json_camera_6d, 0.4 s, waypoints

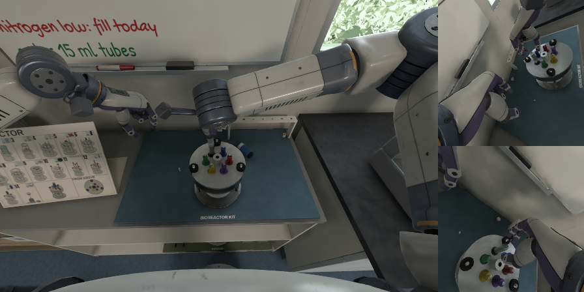R -24 -28 514, 0 64 77, -1 -77 64, 36, tips 15 19 125, 23 77 127, 6 64 122, -10 40 66, -21 40 59. L -216 -48 481, 0 64 77, -76 50 -41, 22, tips 15 -21 125, 15 -73 126, 6 -43 74, -10 -40 66, -21 -39 60. Base. Head 0 50. Camera 1434, 0 -64 -77
{"right": {"position": [-0.024, -0.028, 0.514], "rotation": [-1.000, 0.007, -0.009, -0.011, -0.769, 0.639], "gripper": 0.036, "thumb": [0.015, 0.019, 0.125], "index": [0.023, 0.077, 0.127], "middle": [0.006, 0.064, 0.122], "ring": [-0.010, 0.040, 0.066], "little": [-0.021, 0.040, 0.059]}, "left": {"position": [-0.216, -0.048, 0.481], "rotation": [0.647, 0.586, -0.488, -0.762, 0.497, -0.414], "gripper": 0.022, "thumb": [0.015, -0.021, 0.125], "index": [0.015, -0.073, 0.126], "middle": [0.006, -0.043, 0.074], "ring": [-0.010, -0.040, 0.066], "little": [-0.021, -0.039, 0.060]}, "base": [0.000, 0.000, 0.000], "head": [-0.001, 0.874]}

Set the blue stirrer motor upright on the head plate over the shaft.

{"right": {"position": [-0.025, -0.028, 0.515], "rotation": [-1.000, 0.007, -0.009, -0.011, -0.769, 0.639], "gripper": 0.072, "thumb": [0.015, -0.013, 0.123], "index": [0.018, 0.106, 0.124], "middle": [0.006, 0.044, 0.077], "ring": [-0.010, 0.040, 0.065], "little": [-0.021, 0.040, 0.059]}, "left": {"position": [-0.216, -0.048, 0.482], "rotation": [0.647, 0.586, -0.488, -0.762, 0.497, -0.414], "gripper": 0.022, "thumb": [0.015, -0.021, 0.125], "index": [0.015, -0.073, 0.126], "middle": [0.006, -0.044, 0.074], "ring": [-0.010, -0.040, 0.066], "little": [-0.021, -0.039, 0.060]}, "base": [0.000, 0.000, 0.000], "head": [-0.001, 0.873]}
